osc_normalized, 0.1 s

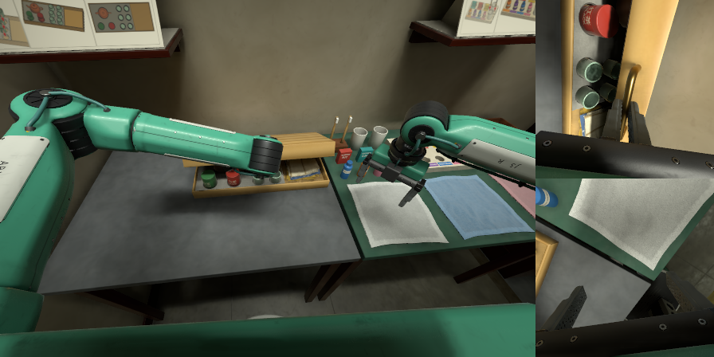R 461 -331 182, 0 0 -100, -72 -70 0, 110. L 612 -9 177, 73 3 -68, 68 4 73, 10. Base. Head -3 49. Camera 129 -6 624, 66 -3 -75, -5 -100 0

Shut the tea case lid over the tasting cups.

[0.000, 0.000, 0.000, 0.000, 0.000, 0.000, -0.99, -0.030, -0.002, -0.058, -0.001, -0.012, 0.006, 0.85, 0.000, 0.000, 0.000, 0.000, 0.000]
